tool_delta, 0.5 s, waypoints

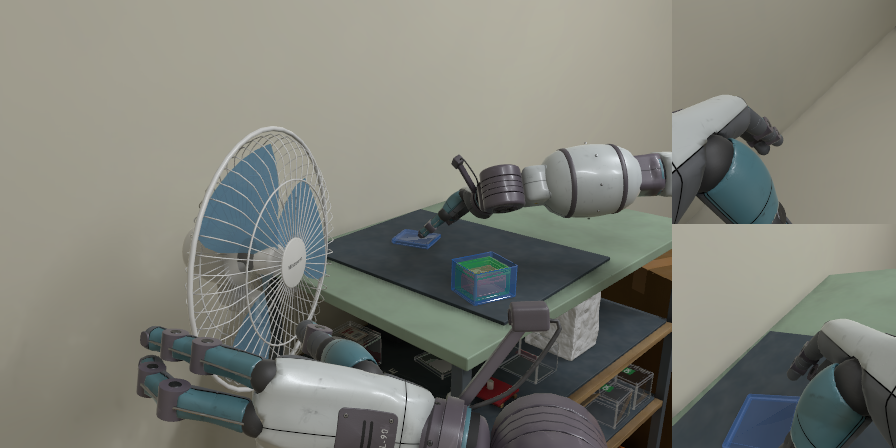R 216 474 1376, -66 66 35, 48 1 88, 67, tips 21 -2 153, 22 117 155, 8 54 93. L -86 255 452, -62 2 79, 77 24 59, 119, tips 21 14 152, 30 -130 154, 6 -130 154. Base. Camera 537, -1 32 95, 100 3 0

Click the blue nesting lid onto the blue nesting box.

R502505509499501500499t500500500i500500500m500500500 L500500500i500500500m500500500 B500500500
